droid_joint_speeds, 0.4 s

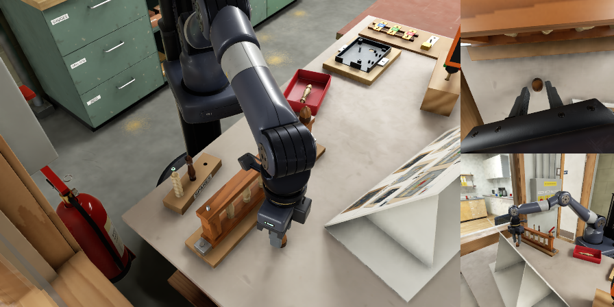R joints 4 63 33 0 85 -45, 700 -43 950, -1 0 -100, -66 75 0, 35. Torso joints 487. Camera 1033 -223 1561, -67 19 -72, 34 94 -7

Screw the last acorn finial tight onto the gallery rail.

[0.00, 0.04, 0.07, 0.00, -0.11, 0.00, 0.69, 0.000]
